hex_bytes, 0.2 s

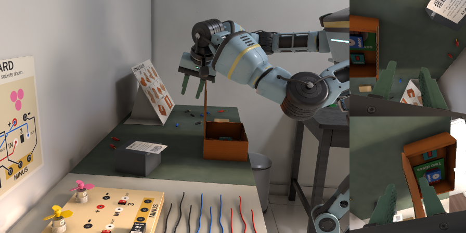R 138 215 1359, -2 94 -34, 98 -4 -18, 36. L 55 204 1041, -19 89 41, -96 -25 10, 36. Base. Camera 1232, 0 26 96, 100 -1 0

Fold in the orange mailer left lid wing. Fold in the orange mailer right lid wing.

800800800800800800ABC80468A80BA3C837748ABA800800800
